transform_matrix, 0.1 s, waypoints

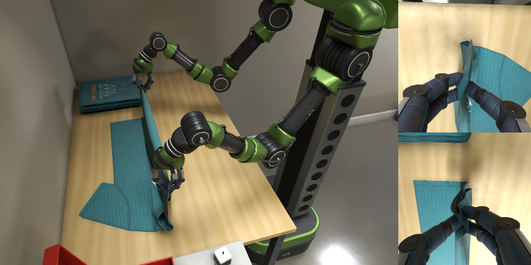R 666 -315 1017, 9 0 -100, -99 -11 -9, 0, tips 0 -10 145, 12 4 146, -12 4 146. L 668 299 1016, 9 0 -100, 99 -10 9, 0, tips 0 7 145, 12 -10 147, -12 -10 145. Base. Camera 742 881 1716, -22 -74 -64, -96 28 1
right matrix: 0.106 -0.990 0.089 0.666 -0.994 -0.106 -0.003 -0.315 0.012 -0.088 -0.996 1.017; gripper: 0.000; thumb: 0.000 -0.010 0.145; index: 0.012 0.004 0.146; middle: -0.012 0.004 0.146
left matrix: 0.097 0.992 0.086 0.668 0.995 -0.097 -0.003 0.299 0.005 0.085 -0.996 1.016; gripper: 0.000; thumb: 0.000 0.007 0.145; index: 0.012 -0.010 0.147; middle: -0.012 -0.010 0.145
base: 0.000 0.000 0.000

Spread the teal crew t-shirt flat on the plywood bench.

right matrix: 0.105 -0.985 0.137 0.643 -0.994 -0.107 -0.006 -0.315 0.021 -0.135 -0.991 0.997; thumb: 0.000 0.022 0.124; index: 0.012 -0.023 0.130; middle: -0.012 -0.020 0.132
left matrix: 0.097 0.986 0.132 0.645 0.995 -0.097 -0.005 0.299 0.008 0.132 -0.991 0.996; thumb: 0.000 -0.025 0.123; index: 0.012 0.018 0.132; middle: -0.012 0.014 0.133
